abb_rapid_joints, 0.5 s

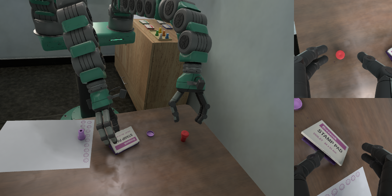R joints 33 18 -27 15 60 6 6, 885 -187 51, 63 9 -77, 67 -56 49, 74, tips 0 -46 146, 12 44 147, -12 45 147. L joints -18 28 7 -1 9 24 67, 959 41 104, 42 -20 -89, -44 -90 0, 58, tips 0 37 146, 12 -38 147, -12 -38 147. Camera 1297 -373 519, -67 48 -57, 51 85 12
T_ROB_R: MoveAbsJ [32.5,18.3,-27.4,15.3,60.1,6.2,6.1], vmax, fine, tool0;
T_ROB_R: g_MoveTo 73.7;
T_ROB_R: Set_thumb [0.0,-46.1,145.6];
T_ROB_R: Set_index [11.5,44.5,146.5];
T_ROB_R: Set_middle [-11.5,45.0,146.7];
T_ROB_L: MoveAbsJ [-18.3,28.3,7.2,-1.0,9.2,24.5,67.2], vmax, fine, tool0;
T_ROB_L: g_MoveTo 57.9;
T_ROB_L: Set_thumb [0.0,37.3,145.5];
T_ROB_L: Set_index [11.5,-37.8,146.5];
T_ROB_L: Set_middle [-11.5,-37.6,146.8];

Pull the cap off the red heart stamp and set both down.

T_ROB_R: MoveAbsJ [26.1,18.6,-22.1,15.4,49.6,6.4,10.7], vmax, fine, tool0;
T_ROB_R: g_MoveTo 74.3;
T_ROB_R: Set_thumb [0.0,-45.8,146.0];
T_ROB_R: Set_index [11.5,45.5,146.9];
T_ROB_R: Set_middle [-11.5,45.3,146.7];
T_ROB_L: MoveAbsJ [-17.8,29.5,6.9,-2.3,9.2,25.3,68.8], vmax, fine, tool0;
T_ROB_L: g_MoveTo 54.3;
T_ROB_L: Set_thumb [0.0,36.3,145.3];
T_ROB_L: Set_index [11.5,-34.4,146.5];
T_ROB_L: Set_middle [-11.5,-34.2,146.8];
